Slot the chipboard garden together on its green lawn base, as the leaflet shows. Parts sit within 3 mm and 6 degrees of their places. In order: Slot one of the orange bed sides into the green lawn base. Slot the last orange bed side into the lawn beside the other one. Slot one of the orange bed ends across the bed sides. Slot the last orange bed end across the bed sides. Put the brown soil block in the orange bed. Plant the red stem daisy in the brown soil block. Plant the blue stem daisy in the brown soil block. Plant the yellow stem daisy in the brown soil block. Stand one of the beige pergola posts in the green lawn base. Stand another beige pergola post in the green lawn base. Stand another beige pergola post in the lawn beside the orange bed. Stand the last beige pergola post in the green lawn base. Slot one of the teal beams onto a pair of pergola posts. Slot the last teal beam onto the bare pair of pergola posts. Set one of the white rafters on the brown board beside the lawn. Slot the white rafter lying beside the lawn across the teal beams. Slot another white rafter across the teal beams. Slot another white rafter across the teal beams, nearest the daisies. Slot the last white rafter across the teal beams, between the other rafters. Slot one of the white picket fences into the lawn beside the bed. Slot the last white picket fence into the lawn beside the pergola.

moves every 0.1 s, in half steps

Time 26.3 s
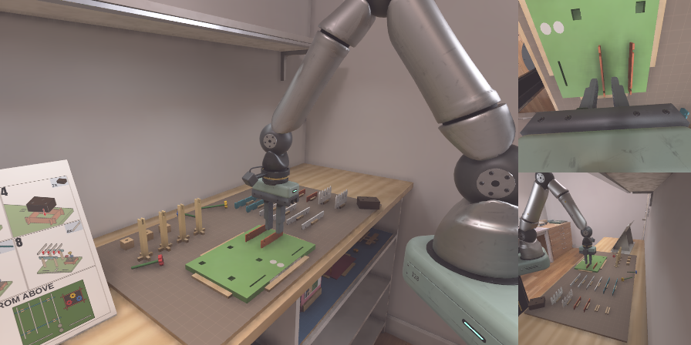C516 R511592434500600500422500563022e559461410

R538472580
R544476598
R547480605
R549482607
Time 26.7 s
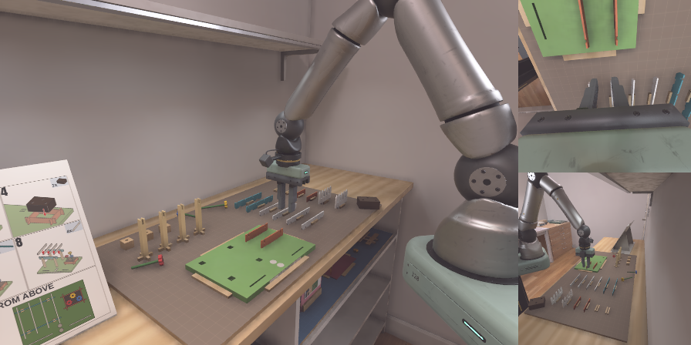C516 R521587456500600499422500563022e567460417

R549484607
R550488606
R549490607502498499500
R549494607
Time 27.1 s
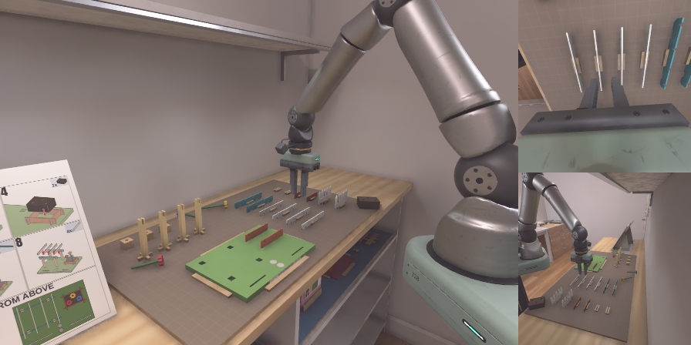C516 R532584479500600500422500562022e572462426

R549498607
R547502605
R547506605
R546514597
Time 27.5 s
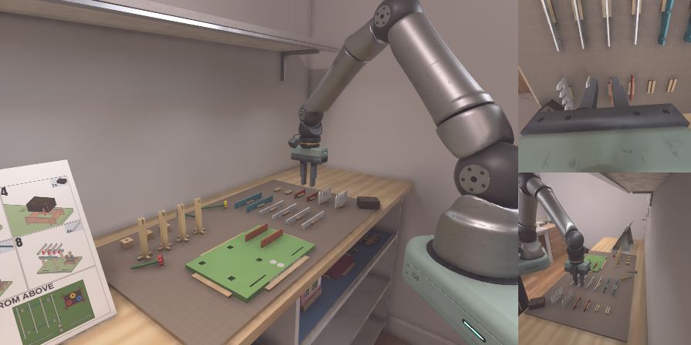C516 R543585503500600500422500562022e576469438

R536526578
R525532554
R512530529
R505522509
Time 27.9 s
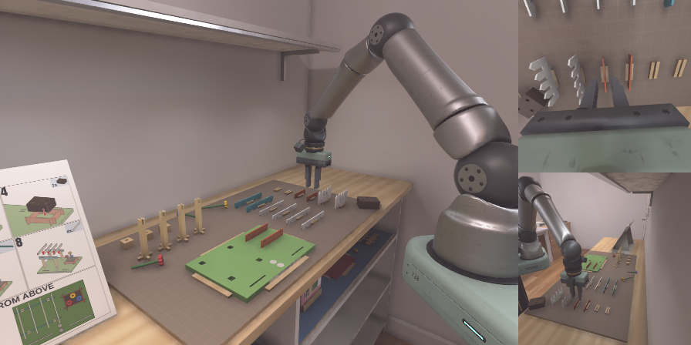C516 R547591512500600500422500562022e577476447

hold
R500502500
hold
hold
R500518500
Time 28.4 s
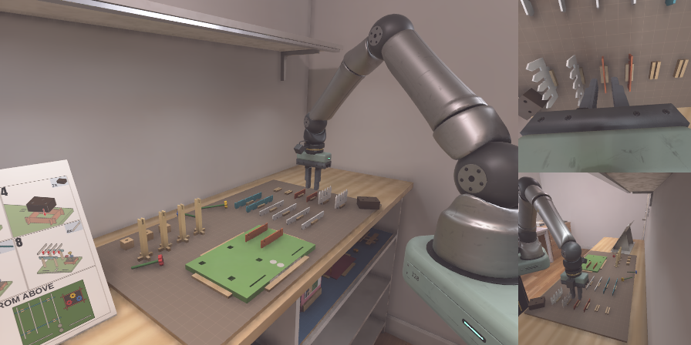C516 R547592513500600500422500562022e577477448

R500534500500502500500
R500536500
R500528500
R500516500
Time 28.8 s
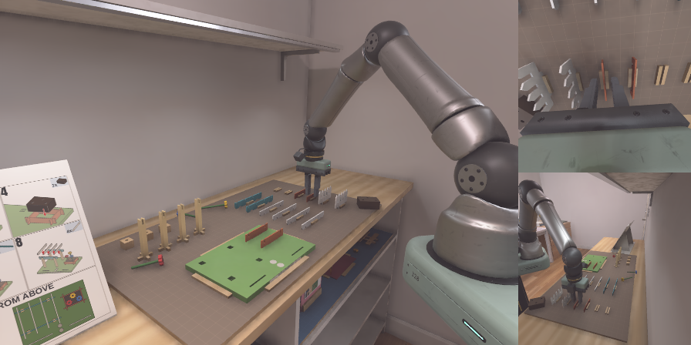C516 R547599513500600500422500563022e576480451

R500506500500500500478
hold
hold
hold
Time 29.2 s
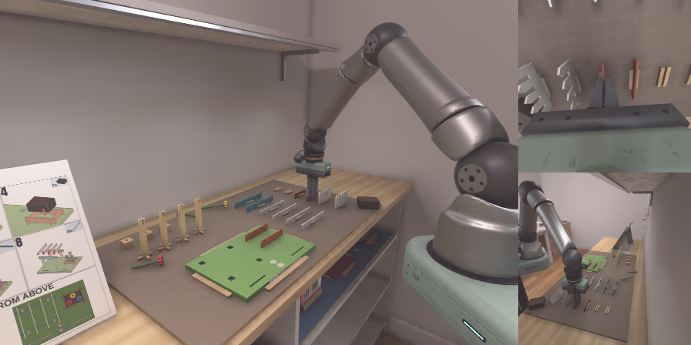C516 R547599513500600500422500563002e576481451

R500496500
R500484500
R499468498
R498452497500502500500
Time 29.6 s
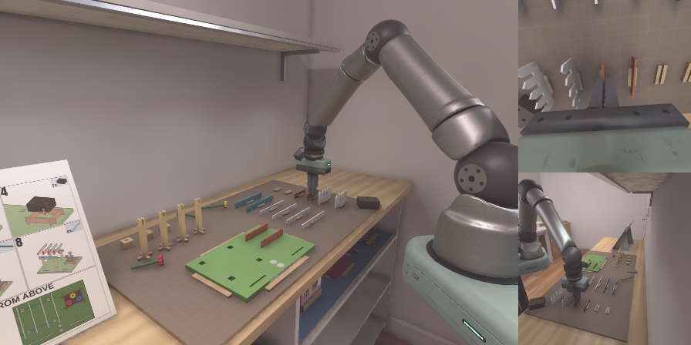C516 R547596512500600500422500563002e576479449

R493446488500506500500
R478452459500520500500
R460464430500536500500
R447474410500548500500
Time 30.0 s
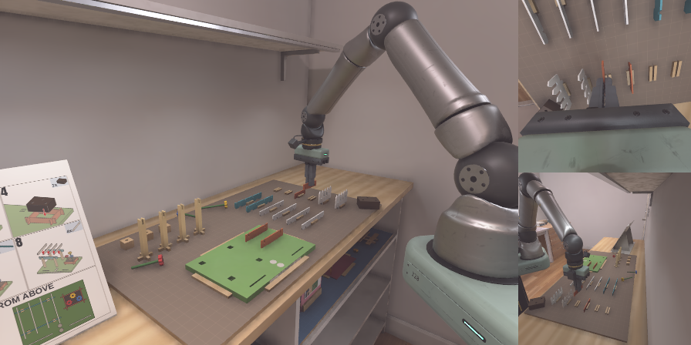C516 R542586504500600500433500574002e575471440

R442480401500552500500
R443486395497554500500
R443490395497556500500
R441494396500556500500
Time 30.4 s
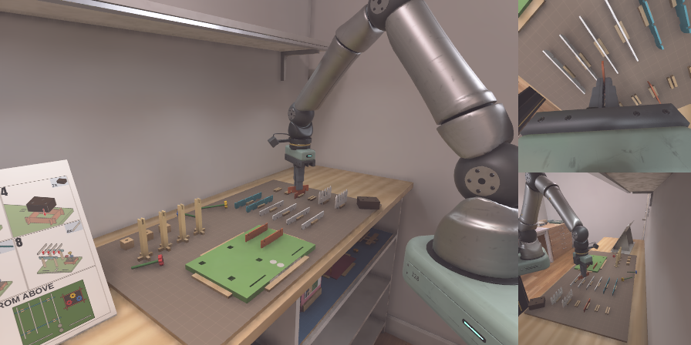C516 R530582481500600500469500595002e568463425

R440496395500554500500
R441498396500554500500
R441500396500556500500
R440502395498556501500
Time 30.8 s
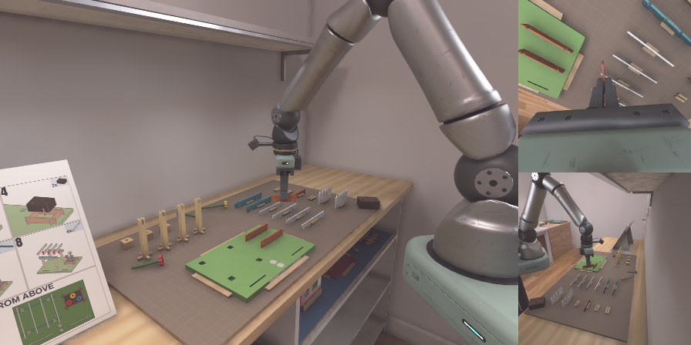C516 R517582458500600501510499600002e562460411

R440506395498556501500
R442510398499556498500
R445514401499552498500
R454520419500544500500
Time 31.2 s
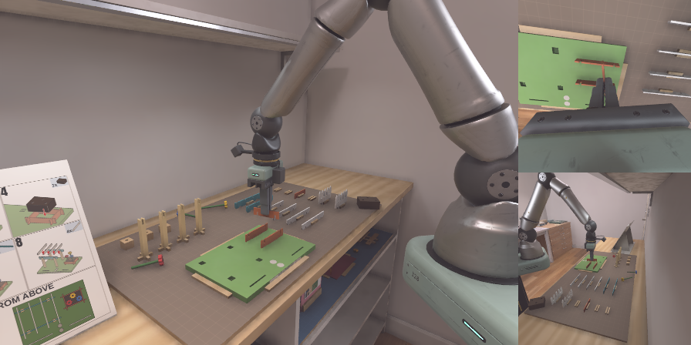C516 R504584435501600500549500587002e555460399

R465526439500534503500
R480528465498518501500
R493524488500506500500
R499514498
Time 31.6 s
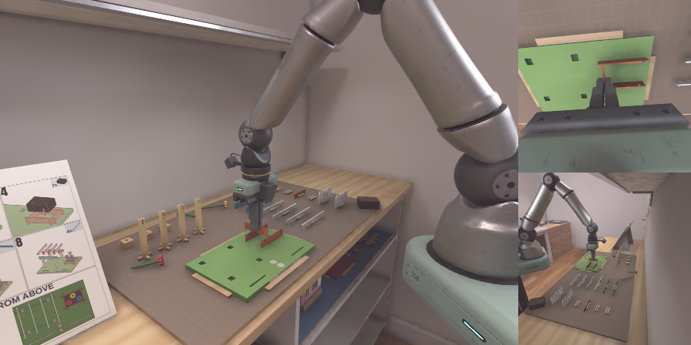C516 R499589427500600500563500578002e550463395

hold
hold
hold
R500502503
R500502503499500498500
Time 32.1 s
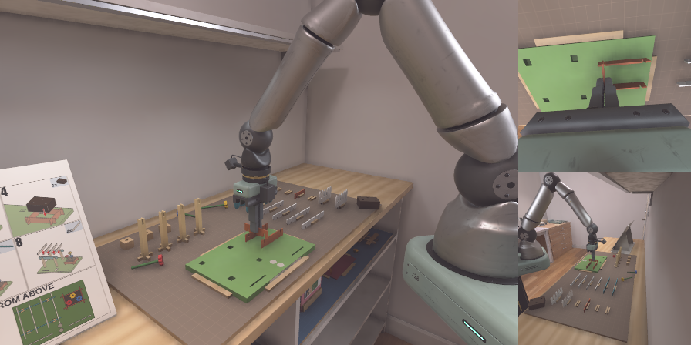C516 R499590427500600500563500578002e549463395

R500506503494500492500
R500510500490500487500
R500516500
R500518500498500497500
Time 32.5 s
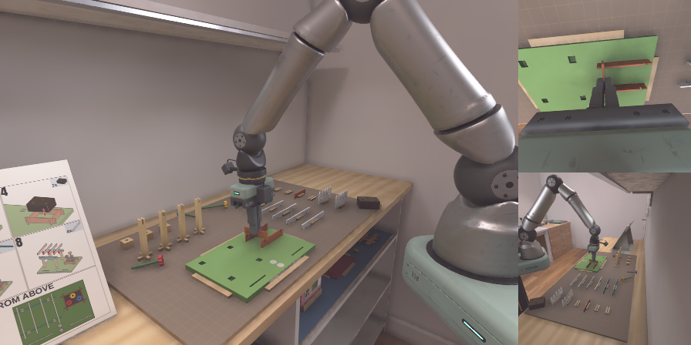C516 R499592427506600495563500578002e546466398

R500518500
R500520500500500500500
R500516500502500503500
R500510500505500506500
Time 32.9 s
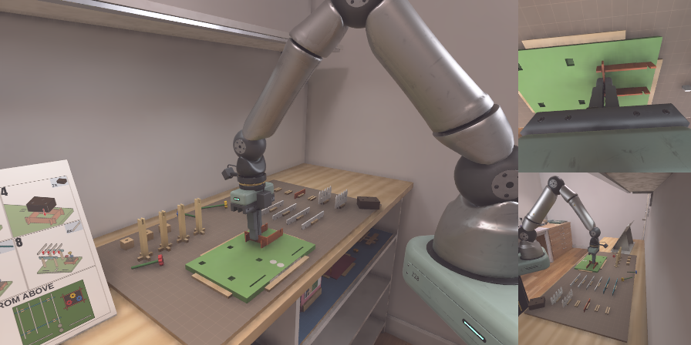C516 R499596427505600496563500578002e544467398

R502510499506500508500
R502512499506500508500
R502508499504500505500
hold
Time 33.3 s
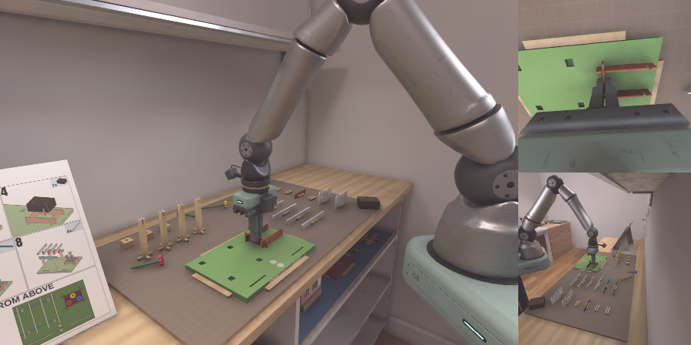C516 R499596427500600500563500578002e545466397

hold
R500500500
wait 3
R500500500500500500520
hold
hold
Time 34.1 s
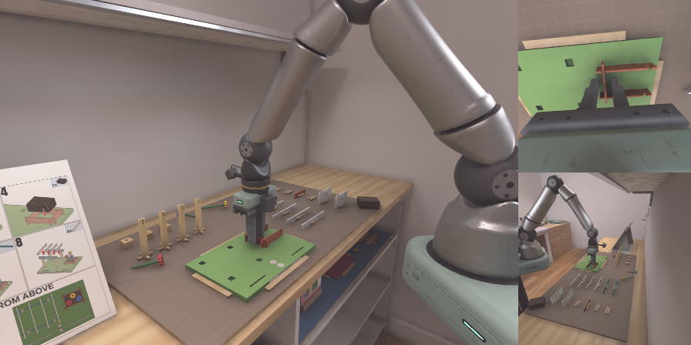C516 R499596427500600500563500578022e545466397

hold
R500496500
R500488500
R505478509500496500500
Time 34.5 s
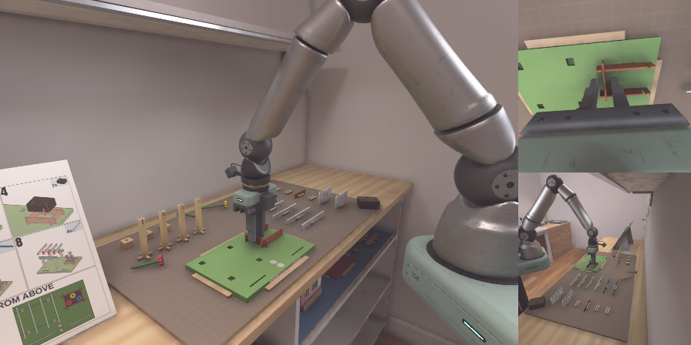C516 R499595427500600500562500578022e546465397

R512470529500486500500
R522470554500474500500
R533474581500462500500
R540480596500454500500
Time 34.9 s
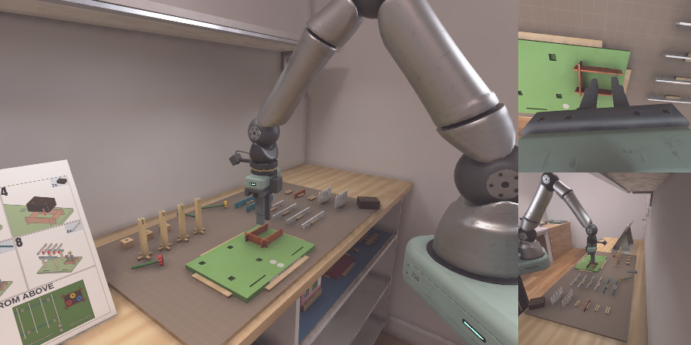C516 R505589441500600500543500590022e552463402

R543486603500450500500
R543490603500450500500
R542494605500450500500
R542496605500450500500
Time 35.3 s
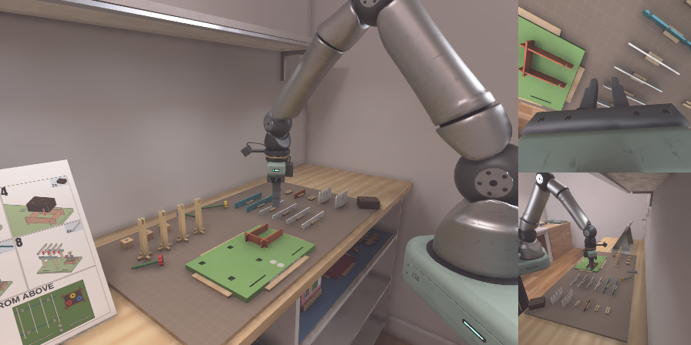C516 R514587464500600500506500600022e558464416

R543498603500450500500
R543498603500450500500
R543500603500448500500
R542502605501448502500
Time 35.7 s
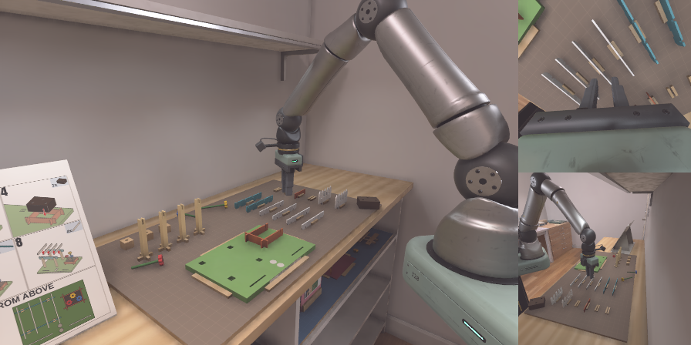C516 R524586487500600499467501594022e564468430

R543504603501450502500
R543506603502450499500
R541508600502450499500
R537510593501454502500
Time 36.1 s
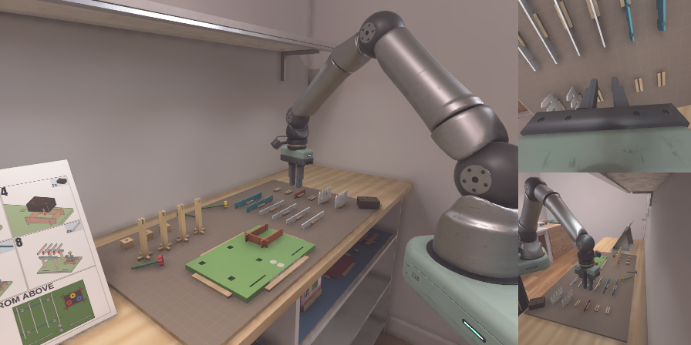C516 R533588509500600500434501576022e570476444

R533514578501462502500
R523516558500472500500
R512518534500484500500
R506516513
